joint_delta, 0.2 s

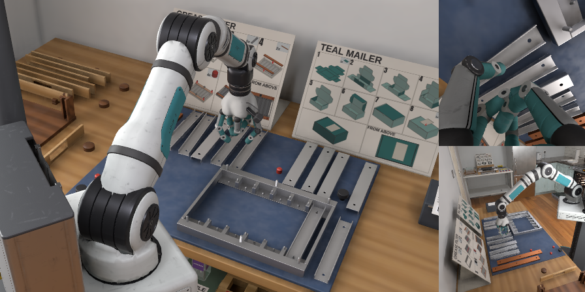R joints -39 50 75 -3 55 -84, 570 403 876, 2 -3 -100, -57 82 -4, 43, tips 0 -29 146, -20 7 92, 18 24 147, -17 24 147, 14 4 120. Torso joints 663. Base. Camera -183 -720 1833, 42 69 -59, 87 -50 4

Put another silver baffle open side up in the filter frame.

R483552419524525503501t500499500i500500501m500500500r500500500l502501497 B500500500
